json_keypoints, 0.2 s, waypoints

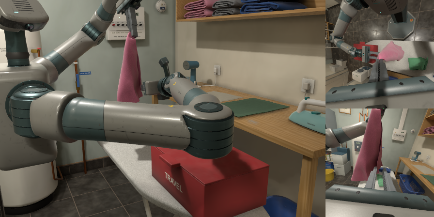R 499 26 1159, 3 98 -17, 100 -3 0, 21. L 476 94 1361, -6 -43 -90, -21 89 -41, 2. Base. Camera 37 -1008 1369, 44 86 -25, 89 -46 -2
{"right": {"points": [495.7, -92.5, 1179.3, 478.4, 26.1, 1158.5, 519.3, 25.1, 1158.6]}, "left": {"points": [484.2, 146.0, 1468.8, 474.2, 103.6, 1356.5, 478.7, 84.2, 1365.5]}, "base": [0.0, 0.0, 0.000]}

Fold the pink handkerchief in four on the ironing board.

{"right": {"points": [479.4, -86.0, 1178.3, 471.3, 33.5, 1156.8, 512.0, 29.3, 1156.7]}, "left": {"points": [484.0, 146.0, 1469.0, 474.2, 102.8, 1357.0, 478.4, 85.1, 1365.3]}}
